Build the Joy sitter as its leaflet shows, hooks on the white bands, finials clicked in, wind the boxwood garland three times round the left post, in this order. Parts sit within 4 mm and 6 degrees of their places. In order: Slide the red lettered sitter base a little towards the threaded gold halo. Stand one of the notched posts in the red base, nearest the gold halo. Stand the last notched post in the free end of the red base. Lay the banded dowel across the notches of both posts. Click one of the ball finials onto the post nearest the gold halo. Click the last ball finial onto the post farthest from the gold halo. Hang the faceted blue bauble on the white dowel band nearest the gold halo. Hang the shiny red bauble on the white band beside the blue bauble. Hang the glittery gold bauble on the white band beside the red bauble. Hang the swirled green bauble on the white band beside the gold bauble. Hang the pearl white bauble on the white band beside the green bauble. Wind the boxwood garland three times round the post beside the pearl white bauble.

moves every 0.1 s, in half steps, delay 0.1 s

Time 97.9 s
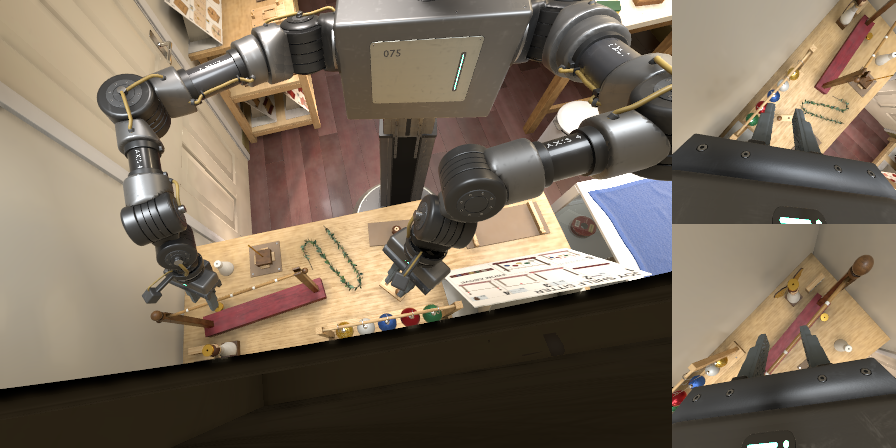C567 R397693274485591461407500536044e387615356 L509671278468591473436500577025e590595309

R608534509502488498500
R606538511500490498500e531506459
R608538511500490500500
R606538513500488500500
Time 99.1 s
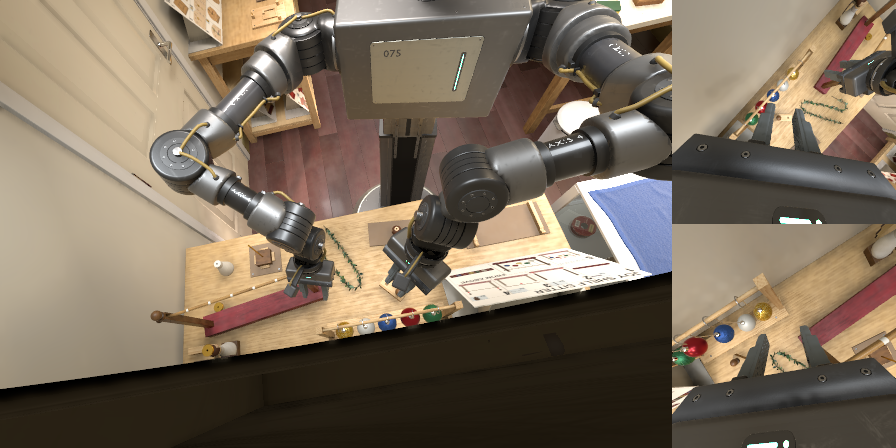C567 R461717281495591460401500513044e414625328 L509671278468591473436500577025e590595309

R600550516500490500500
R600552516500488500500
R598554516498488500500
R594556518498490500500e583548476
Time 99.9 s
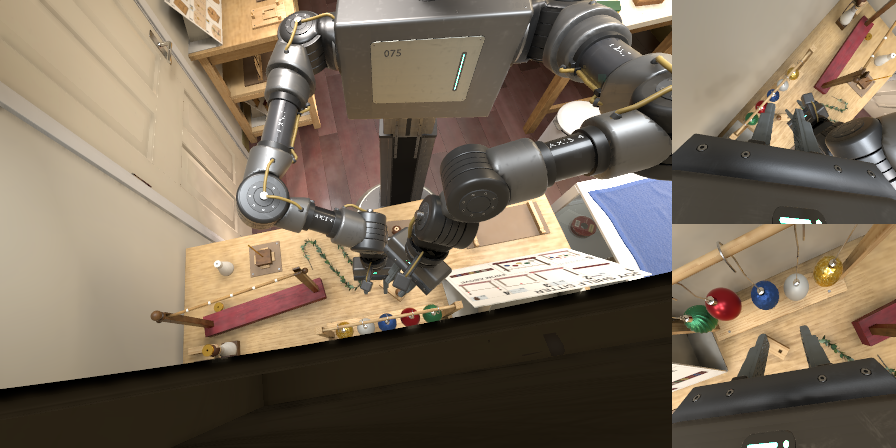C567 R500740288501591459400500498044e447644316 L509671278468591473436500577025e590595309

R574576518498490500500
R554574513498492500500
R532562509
R512538504
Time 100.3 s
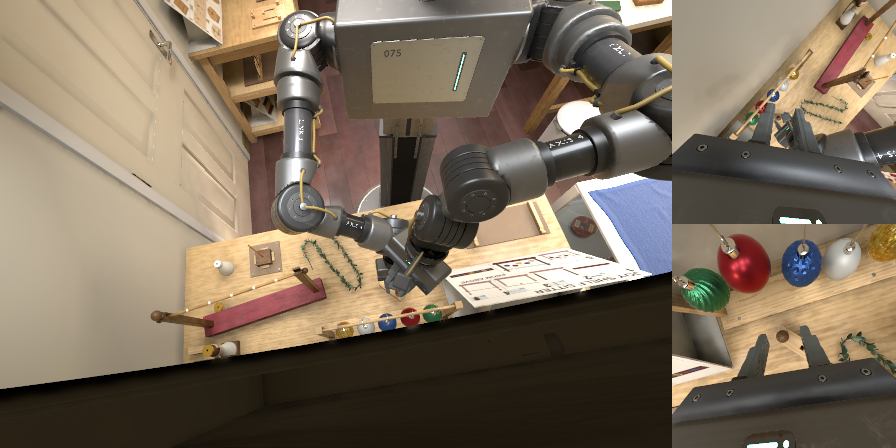C567 R515755291503591458400500491044e461657317 L509671278468591473436500577025e590595309

hold
hold
hold
R500500500
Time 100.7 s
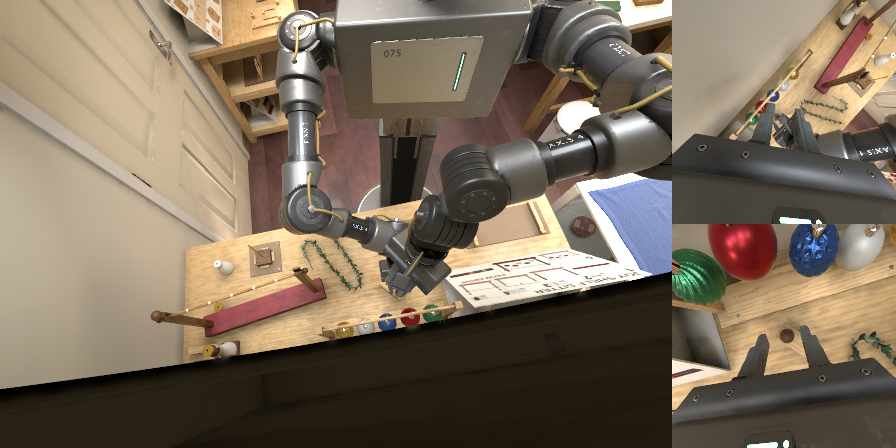C567 R517760291504591458400500490044e462660318 L509671278468591473436500577025e590595309

R500512500
R498532500
R498546500
R498548500
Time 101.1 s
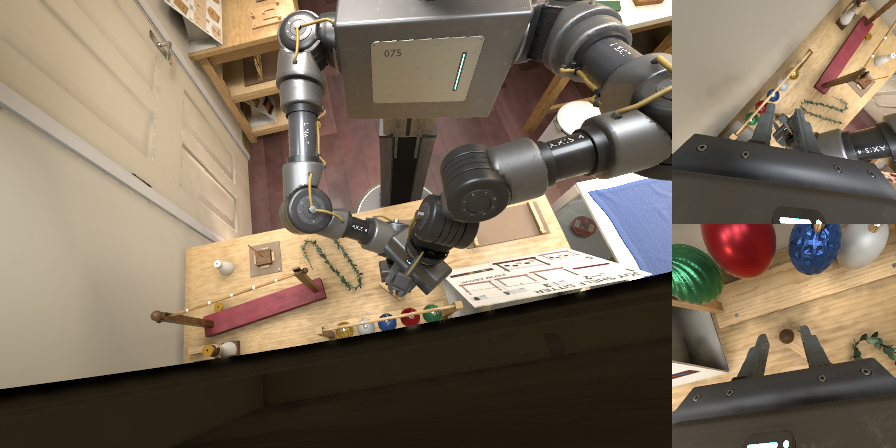C567 R517763291504591458400500490044e463662318 L509671278468591473436500577025e590595309

R500544502
R502538502
R502528502
hold
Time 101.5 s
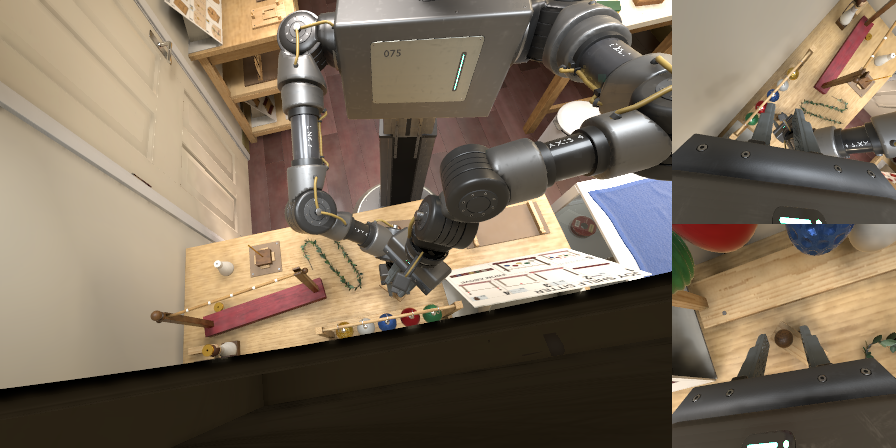C567 R517772291504591458400500490044e464668321 L509671278468591473436500577025e590595309

hold
hold
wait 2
R500500500500500500460
R500500500500500500460
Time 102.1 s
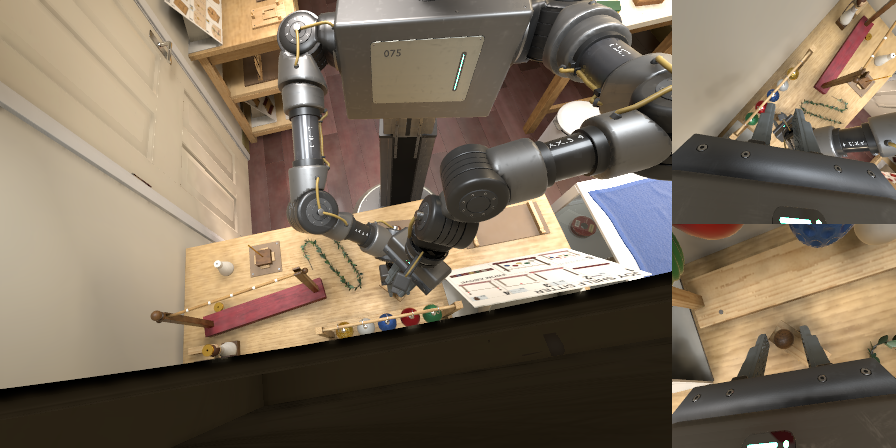C567 R517773291504591458400500490044e465670321 L509671278468591473436500577025e590595309

R500500500500500500460
hold
hold
R500500500
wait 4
R500484500
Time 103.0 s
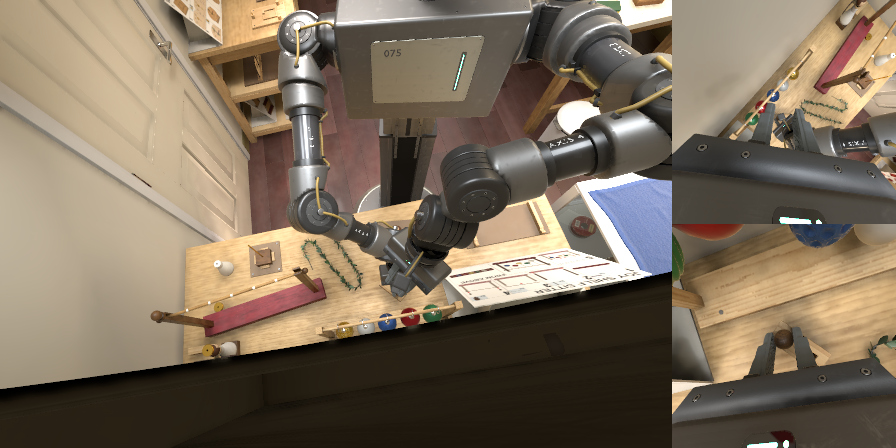C567 R517773291504591458400500490025e465670321 L509671278468591473436500577025e590595309

R500458500
R492430500500500498500e478448479
R478410501498498498500
R462404503496494498500
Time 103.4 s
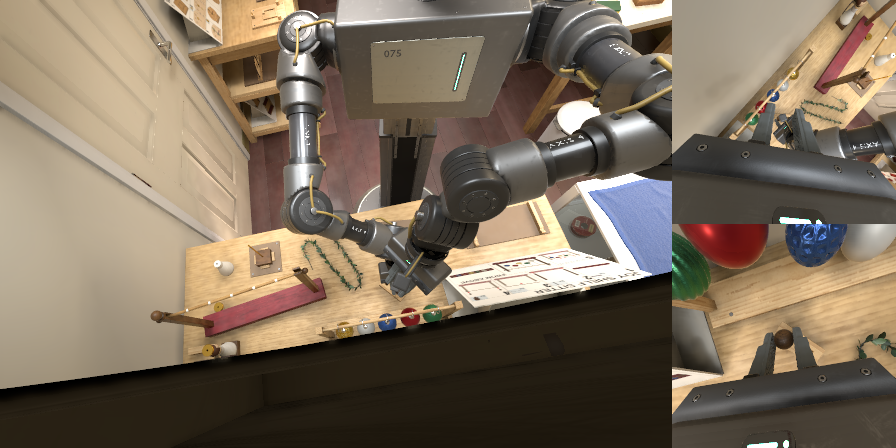C567 R516764291505590458400501490025e462664319 L509671278468591473436500577025e590595309

R448402503496494498500
R436406504496494498500
R428408504496494498500
R426414506498494498500
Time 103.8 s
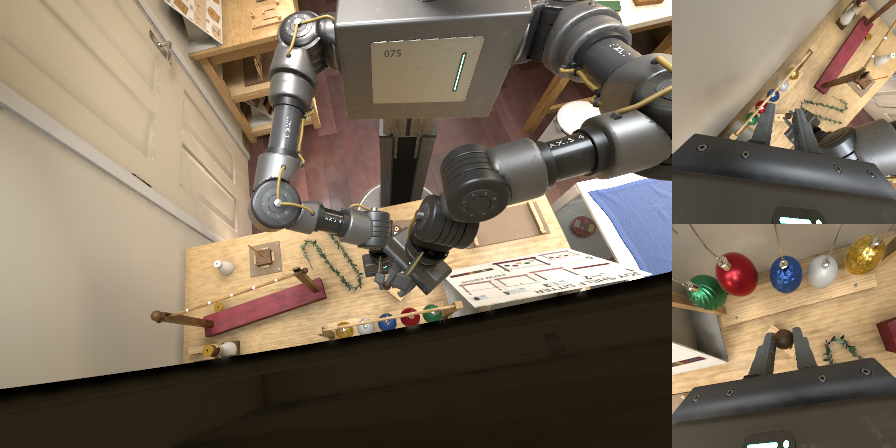C567 R503742292509589455401502485025e444647317 L509671278468591473436500577025e590595309

R422414506498494498500e410422520
R422416506498492500500
R422418506500492500500
R418420504502492502500
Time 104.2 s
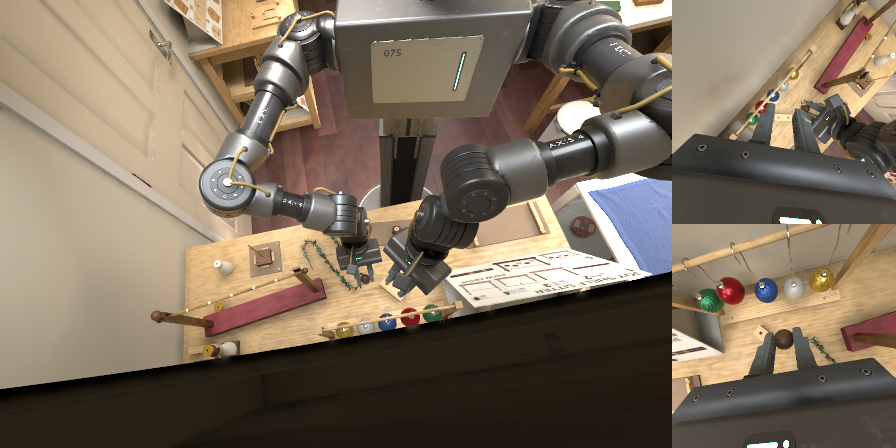C567 R489727293511588454402502481025e430635320 L509671278468591473436500577025e590595309

R418422504502492502500
R416424504502492502500
R416424506504492502500
R414426506504492504500e420442574
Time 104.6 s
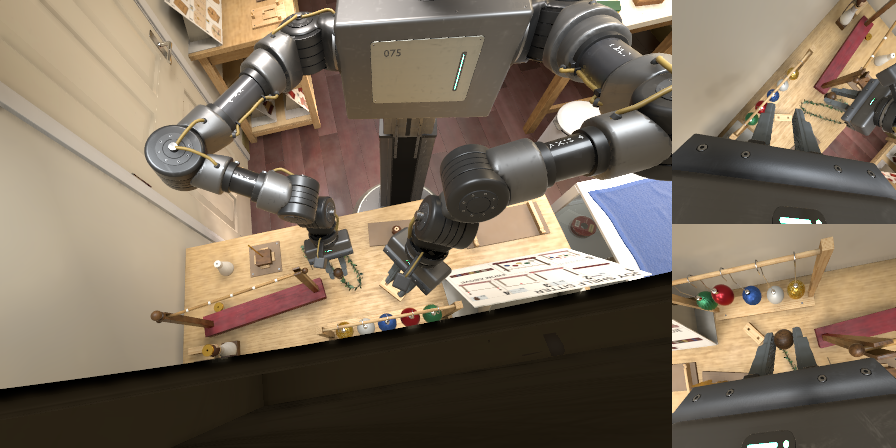C567 R472711294513589456403502475025e411622331 L509671278468591473436500577025e590595309

R412428506504492504500
R410436504504492504500
R410450504504494502500
R426478502504496502500
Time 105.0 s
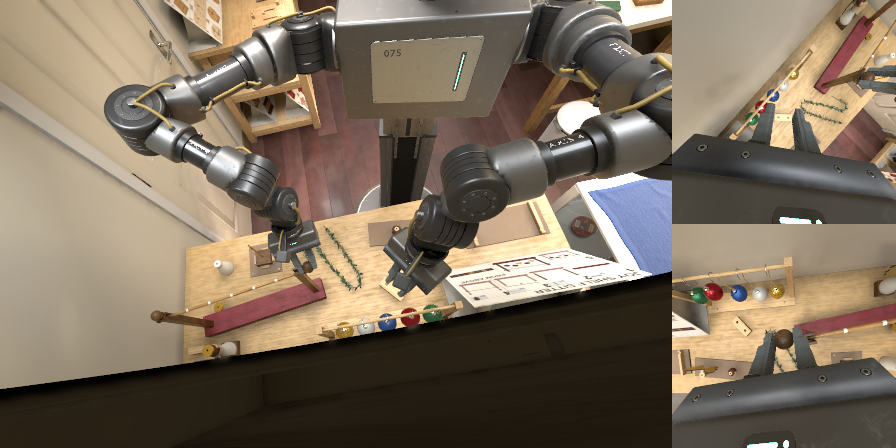C567 R455697296513590459405500470025e395613347 L509671278467591473436500577025e590595309

R458514501
R486530500 L500500500
R498522498
hold
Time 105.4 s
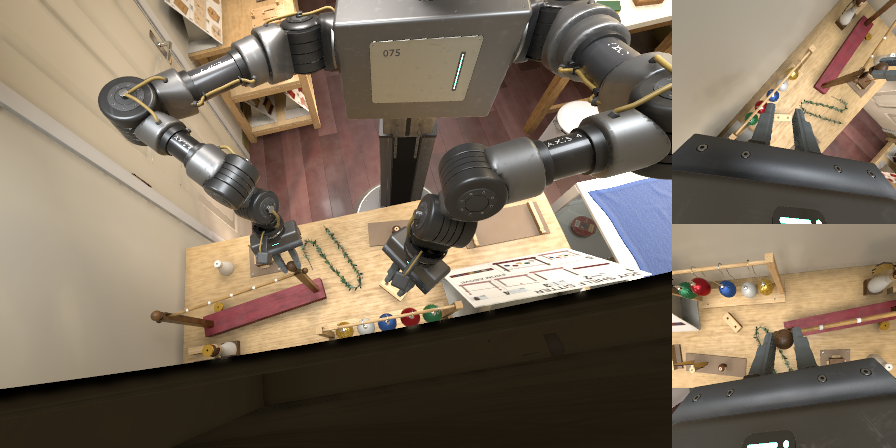C567 R447699296513591460405500469025e389615354 L509671278468591473436500577025e590595309

R502500502
hold
hold
hold
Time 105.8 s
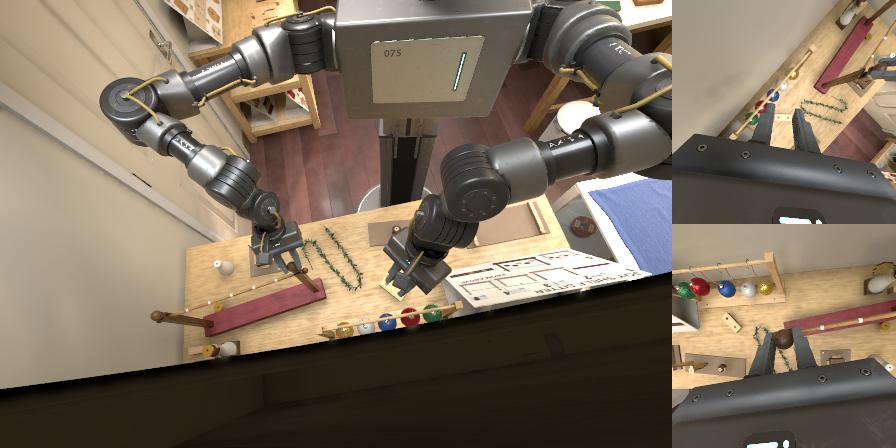C567 R447699296513591460405500469025e389615354 L509671278468591473436500577025e590595309

hold
R500502496498500500500
R500506496
R500508498
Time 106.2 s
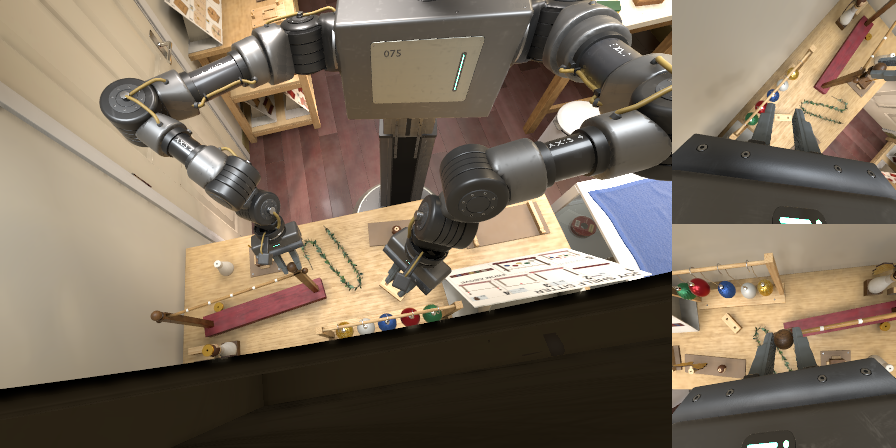C567 R447700295513591460405500469025e389615354 L509671278468591473436500577025e590595309

R500506500
R500506500
hold
R500504502
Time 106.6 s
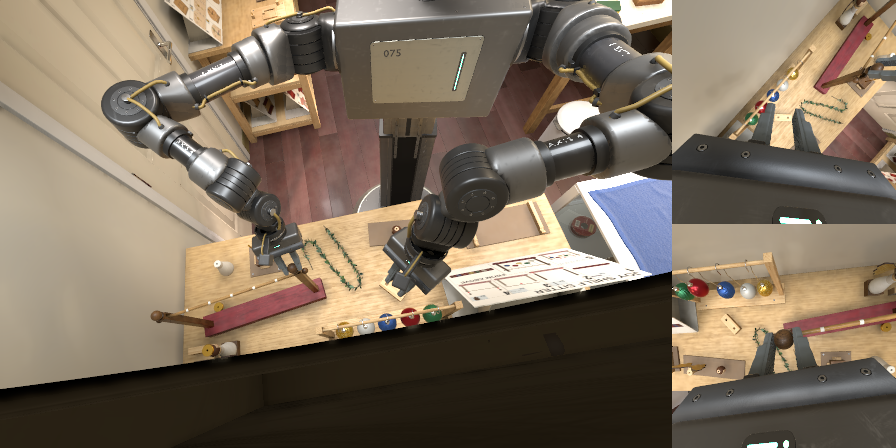C567 R447701295513591460405500469025e389616354 L509671278468591473436500577025e590595309

R500504502
hold
R500504500
R500504500e502496498
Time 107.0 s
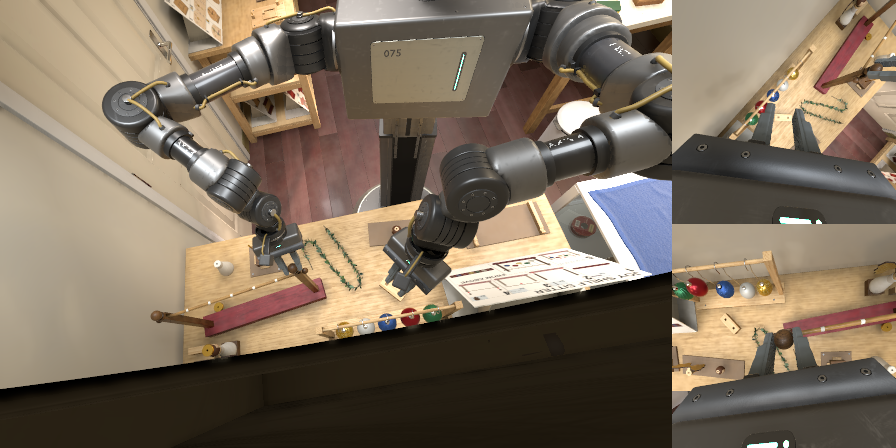C567 R447702295513591460405500469025e389617354 L509671278468591473436500577025e590595309

R500504500
R502502500
hold
hold
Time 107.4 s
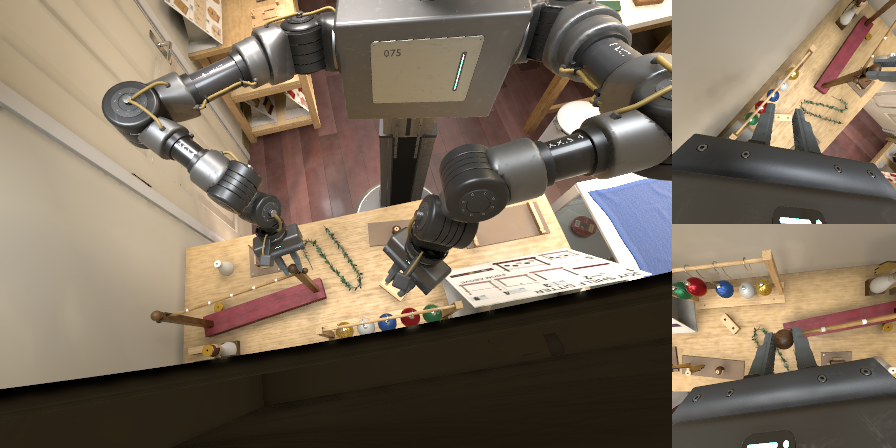C567 R447703295513591460405500469025e389617354 L509671278468591473436500577025e590595309

hold
R500502500
R500506500
R500510500
R500512500
R498514502
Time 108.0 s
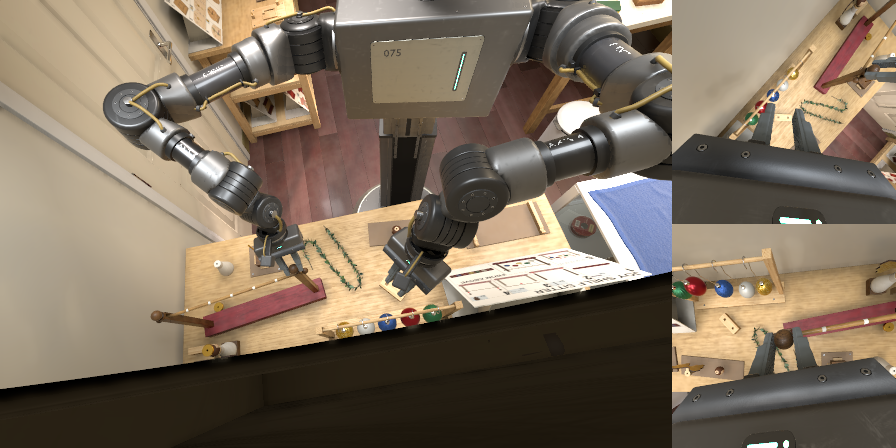C567 R447704295513590459405500469025e389617353 L509671278468591473436500577025e590595309

R498518502
R498524500
R498528500
R496530500
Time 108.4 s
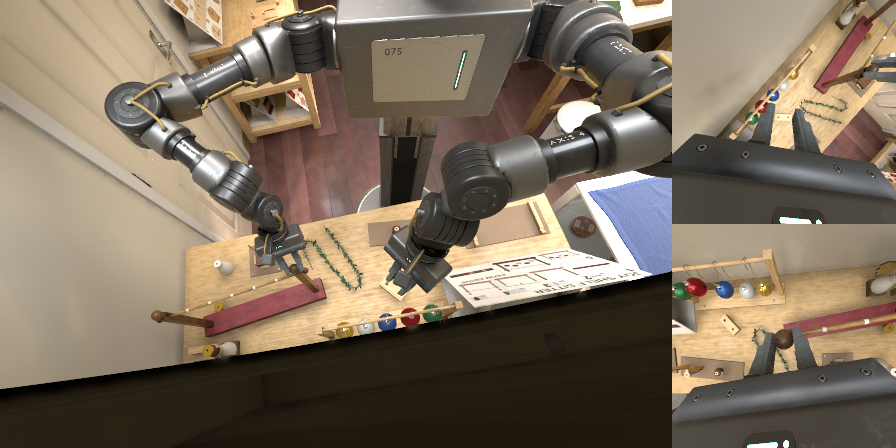C567 R447704295513590458405499469025e389618354 L509671279467591473436500577025e590595309

R496532502
R494532500
R494530500
hold
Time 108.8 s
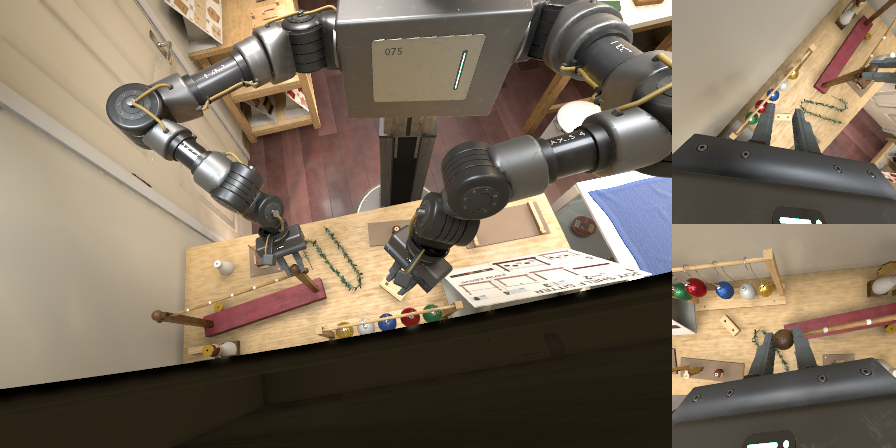C567 R447705295513590458405500469025e389619354 L509671279467591473436500577025e590595309

hold
hold
R498502496500500500500
hold
hold
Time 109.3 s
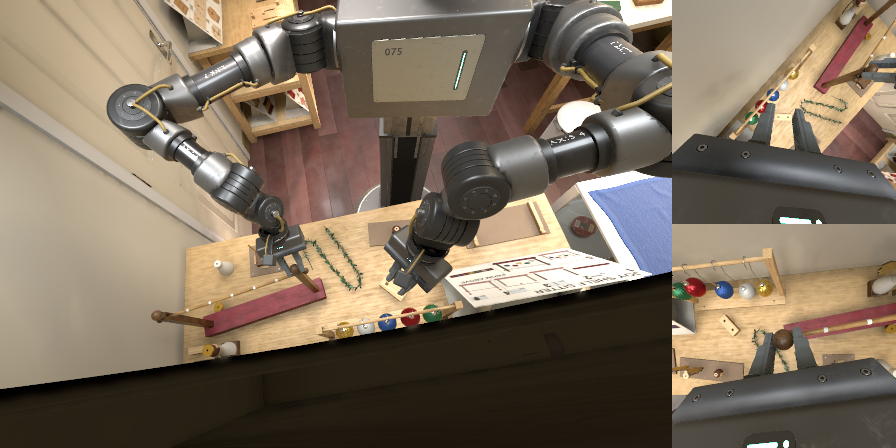C567 R447705296513590458405499469025e388619354 L509671279467591473436500577025e590595309

hold
hold
hold
R500500500500500500500
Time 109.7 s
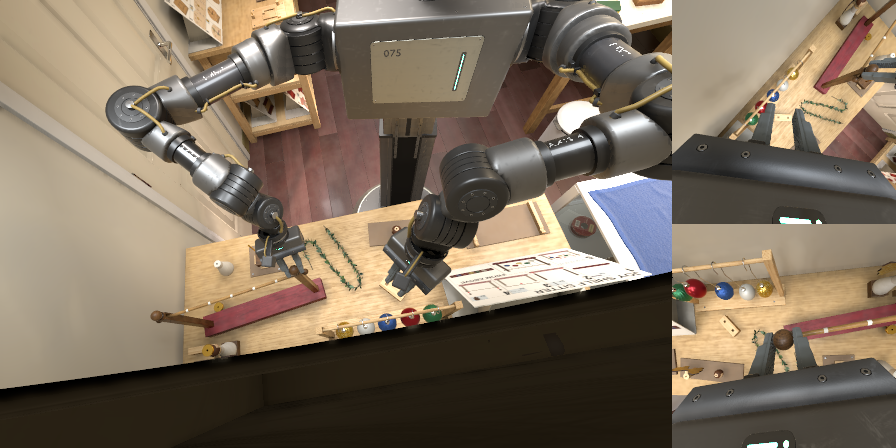C567 R447705295514589457405500469025e389619354 L509671278468591473436500577025e590595309

hold
hold
hold
hold
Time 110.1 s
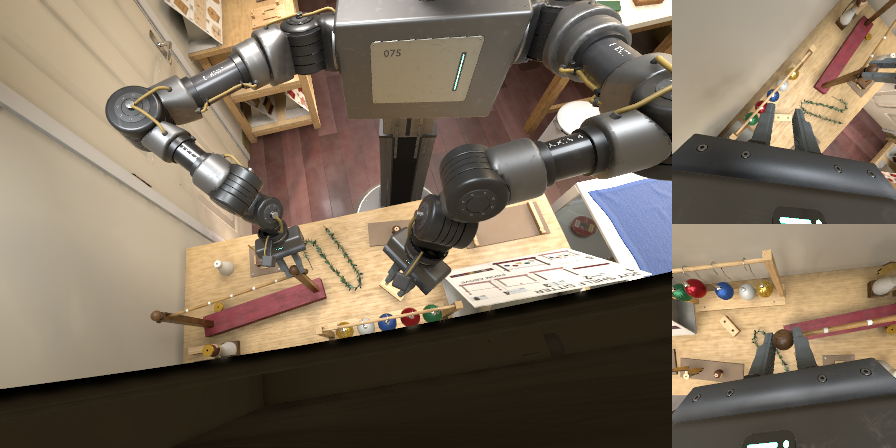C567 R447705295514590458405500469025e389619354 L509671278468591473436500577025e590595309

R502500500500500500519
hold
hold
hold
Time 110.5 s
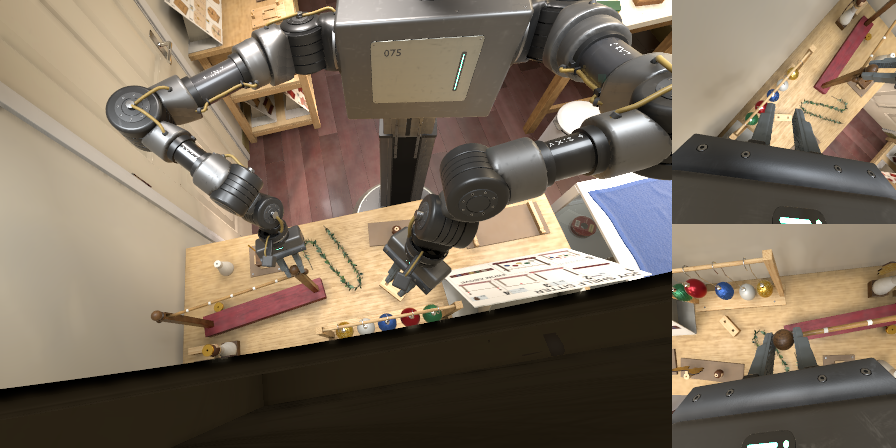C567 R447705295514590458405500469033e389619354 L509671278468591473436500577025e590595309

hold
R500498500
hold
hold
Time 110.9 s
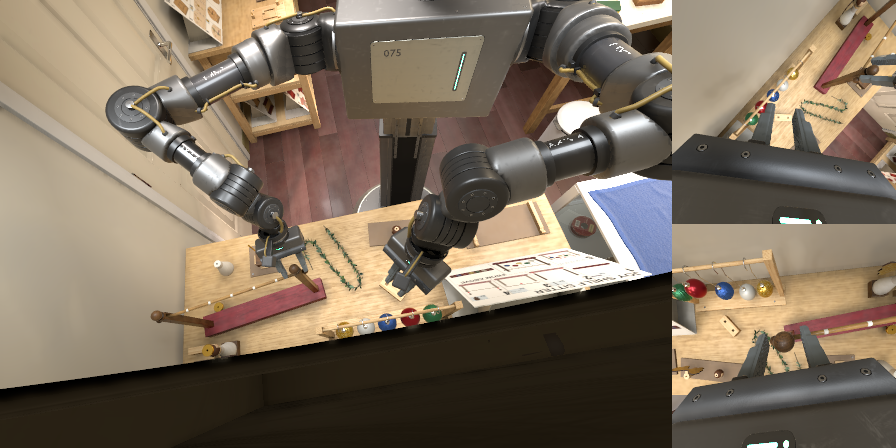C567 R447705295514590458405500469044e389619354 L509671278468591473436500577025e590595309

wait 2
R500498502
R496490510504500502500
R494478516
R496466516
R498464512502502500500
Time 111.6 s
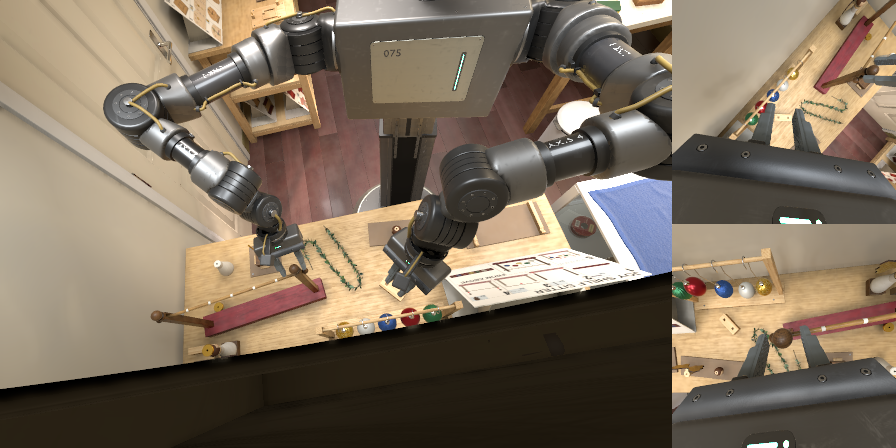C567 R446703296513590459405500469044e388618354 L509671278468591473436500577025e590595309

R500476506
hold
hold
hold
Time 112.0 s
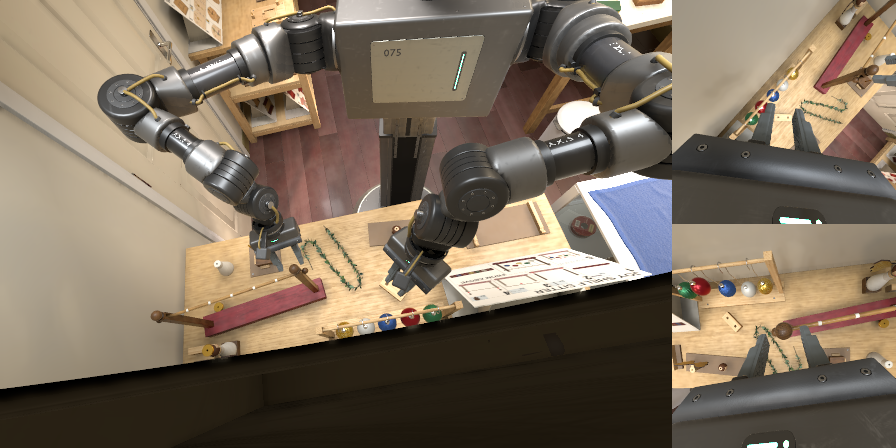C567 R446698298513591460405500470044e388615356 L509671278468591473436500577025e590595309

R504498498500500500478 L502500500498500502500
R526488493 L514498498492500508500
R554482483498500500500 L530496495486500516500
R585490472496502500500 L546496491481500522500
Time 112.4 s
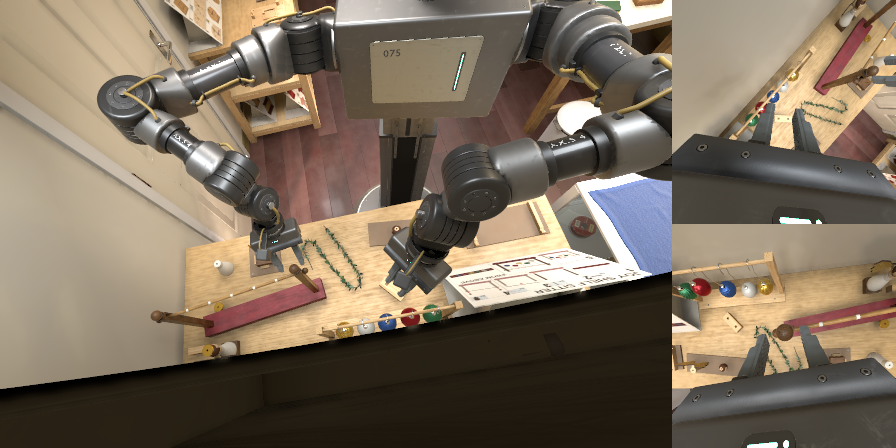C567 R447698297513591460405500470040e389614354 L509671278466590471436500577025e592595308

R601504464494504498500e574490420 L556496487479500526500
R607516463494504498500e584498416 L558496487479500528500
R603522464494504498500e590504420 L554496491479500528500
R599526466494506498500e594514424 L550494493479500526500
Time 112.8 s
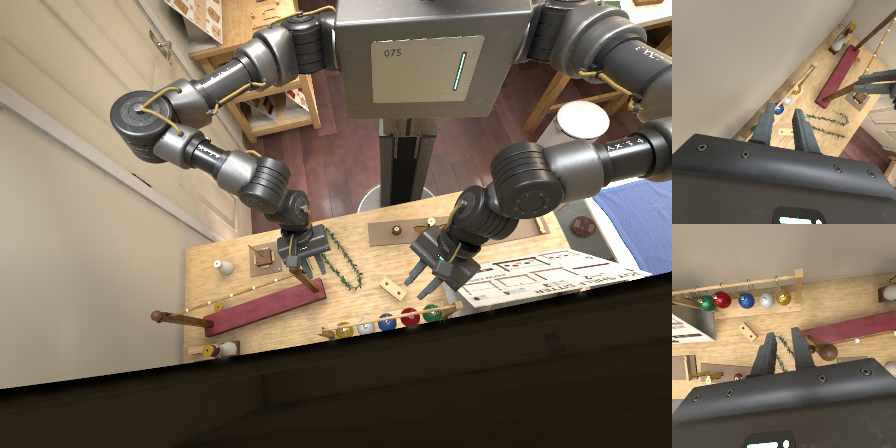C567 R466698291513589456404500472022e403612339 L520670276452578460436500577025e612600308

R597528468494508498500e602518428 L548494495479500526500
R599532470496508498500e604520436 L542494495481500522500
R599538468496508500500 L534496495486500518500
R593548466498508500500 L520496496492500510500
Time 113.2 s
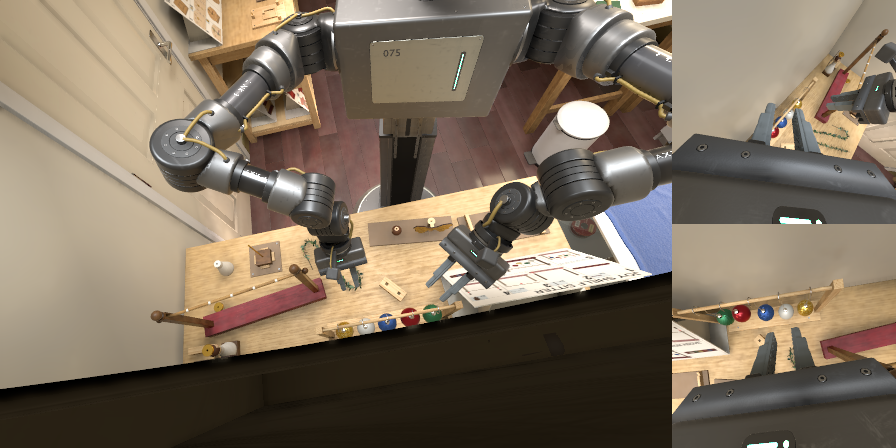C567 R486703284512587453403500476022e423615324 L529669274440562450436500577025e632611311

R581556464498508500500
R555558467498508500500
R529552473498506500500 L494500500500500500500
R510532482
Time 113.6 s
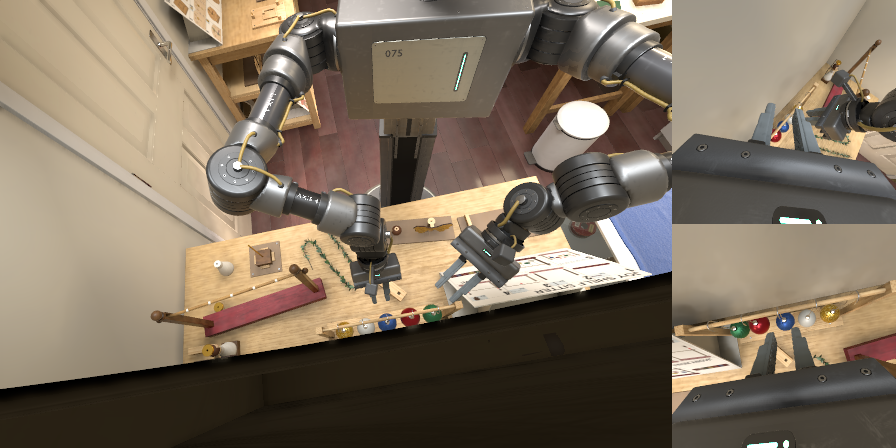C567 R503714277509587452402500482022e442624316 L532669274437558448436500577025e637614313

hold
hold
hold
hold
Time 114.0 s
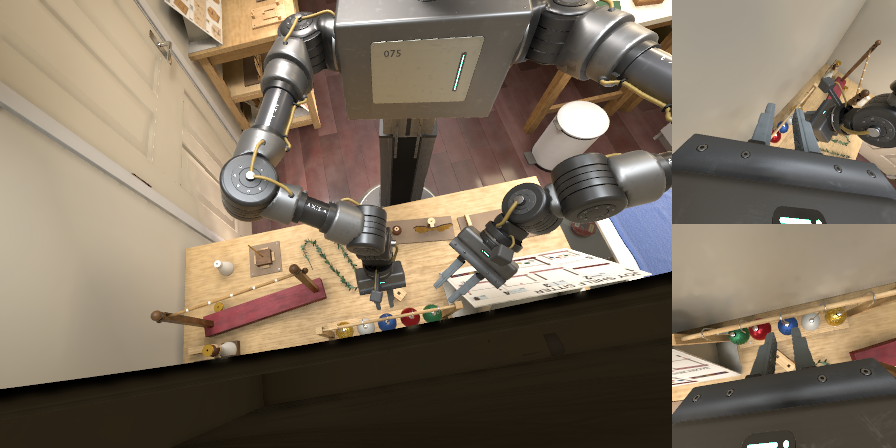C567 R504718275508587451401500483022e445627315 L532669274437558448436500577025e637614313

hold
hold
R498500500
hold
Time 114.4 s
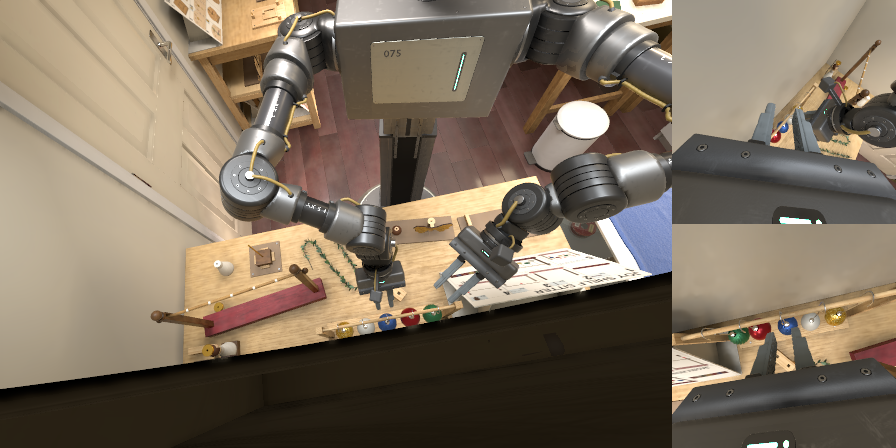C567 R504718275508587451401500483022e444627315 L532669274437558448436500577025e637614313

hold
hold
R502518492
R502536484
R504544482
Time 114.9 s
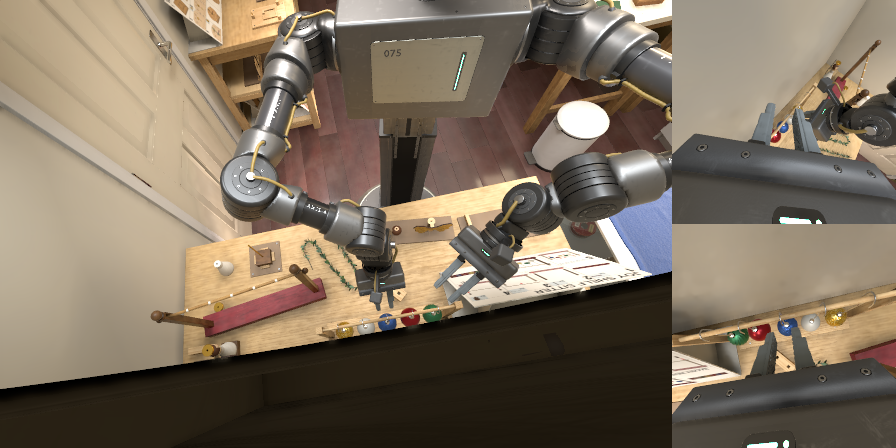C567 R504720274508587451401500483022e444628315 L532669274437558448436500577025e637614313

R502536482
R502520488
hold
hold
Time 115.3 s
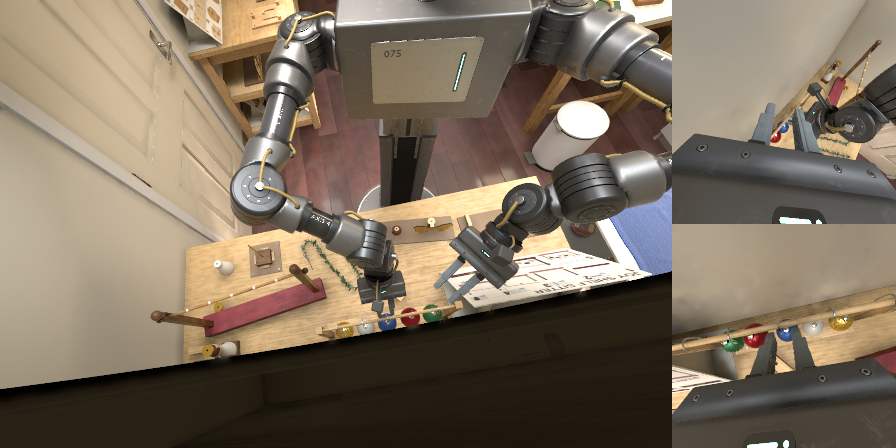C567 R504726270508587451401500483022e446634315 L532669274437558448436500577025e637614313

hold
hold
R500500500
R500500500500500500478
hold
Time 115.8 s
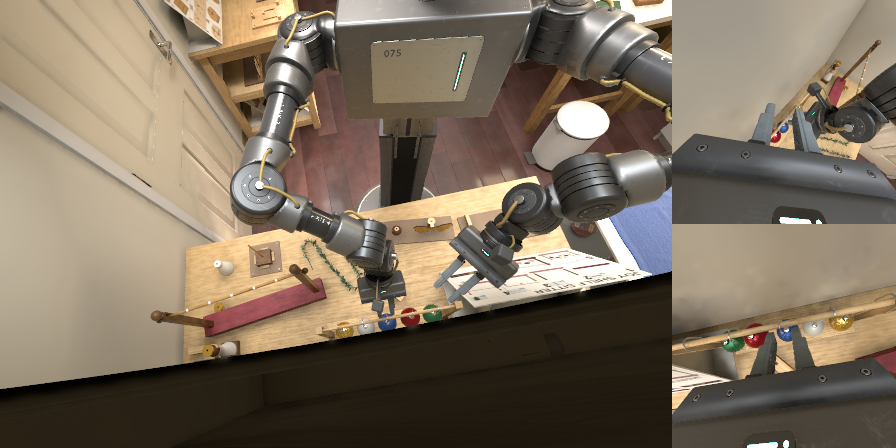C567 R504726270508587451401500483022e446634315 L532669274437558448436500577025e637614313

hold
hold
hold
hold
